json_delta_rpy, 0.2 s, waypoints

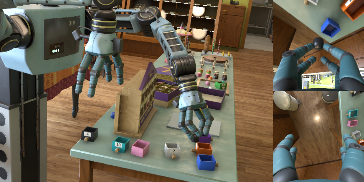R 482 -285 314, 0 0 -100, 0 100 0, 112, tips 19 -66 131, 19 66 131, -19 66 131, -19 -66 131. L 671 2 127, 46 -26 -85, 50 86 1, 20, tips 19 18 130, 19 -18 131, -19 -13 129, -19 13 129. Base. Camera 951 -981 582, -44 84 -32, 87 49 9

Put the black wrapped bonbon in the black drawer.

{"right": {"position": {"x": 0.4, "y": 3.9, "z": 0.8}, "rotation": {"roll": -0.1, "pitch": 0.0, "yaw": 0.0}, "index": {"index_x": 0.0, "index_y": -0.1, "index_z": 0.0}, "middle": {"middle_x": 0.0, "middle_y": -0.1, "middle_z": 0.0}}, "left": {"position": {"x": 0.4, "y": 3.2, "z": -0.2}, "rotation": {"roll": -0.2, "pitch": 0.0, "yaw": 0.0}, "grip": 0.05, "thumb": {"thumb_x": 0.0, "thumb_y": -3.8, "thumb_z": -1.1}, "index": {"index_x": 0.0, "index_y": 6.2, "index_z": -1.7}, "middle": {"middle_x": 0.0, "middle_y": 0.3, "middle_z": -0.1}, "ring": {"ring_x": 0.0, "ring_y": -0.3, "ring_z": -0.1}}, "base": {"forward": 0.9, "left": -16.1, "turn_left": 0.1}}
